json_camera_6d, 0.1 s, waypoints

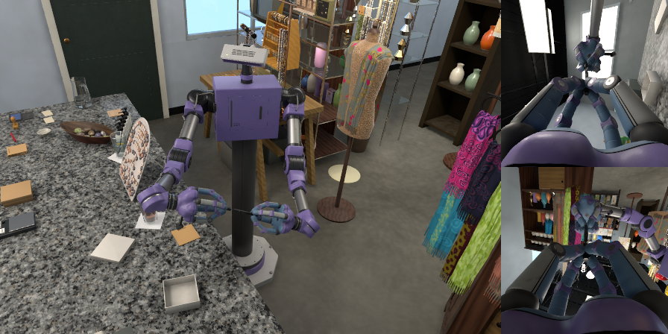R -111 160 1428, 92 15 35, 3 -94 33, 8, tips 0 -12 178, 15 0 178, 0 15 178, -12 0 178. L 19 189 1491, -87 -26 -41, -48 27 83, 4, tips 0 12 178, 8 0 177, 0 -11 179, -18 1 176. Camera 1209, 3 -82 -57
{"right": {"position": [-0.111, 0.160, 1.428], "rotation": [-0.380, 0.291, 0.878, 0.032, -0.944, 0.327], "gripper": 0.008, "thumb": [0.000, -0.012, 0.178], "index": [0.015, 0.000, 0.178], "middle": [0.000, 0.015, 0.178], "ring": [-0.012, 0.000, 0.178]}, "left": {"position": [0.019, 0.189, 1.491], "rotation": [0.107, -0.925, 0.365, -0.478, 0.274, 0.834], "gripper": 0.004, "thumb": [0.000, 0.012, 0.178], "index": [0.008, 0.000, 0.177], "middle": [0.000, -0.011, 0.179], "ring": [-0.018, 0.001, 0.176]}}

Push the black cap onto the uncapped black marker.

{"right": {"position": [-0.101, 0.163, 1.434], "rotation": [-0.385, 0.288, 0.877, 0.039, -0.944, 0.327], "gripper": 0.000, "thumb": [0.000, 0.000, 0.171], "index": [-0.003, 0.000, 0.167], "middle": [0.000, -0.001, 0.168], "ring": [0.007, 0.000, 0.166]}, "left": {"position": [0.008, 0.187, 1.486], "rotation": [0.100, -0.929, 0.356, -0.469, 0.271, 0.840], "gripper": 0.000, "thumb": [0.002, -0.002, 0.171], "index": [-0.009, 0.000, 0.166], "middle": [0.002, 0.005, 0.170], "ring": [-0.005, 0.003, 0.169]}}
